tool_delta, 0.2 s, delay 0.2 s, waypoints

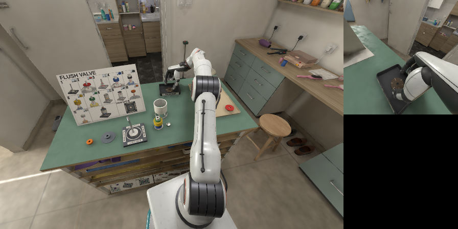R -15 599 831, -28 93 -24, -67 -1 74, 39, tips 21 26 177, 21 108 178, 9 63 90, -14 60 80, -31 59 73. Camera 647, 0 75 66, 100 0 0

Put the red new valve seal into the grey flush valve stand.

R486441470500500500505t500496500i500503500m499499513r500497510l501497508
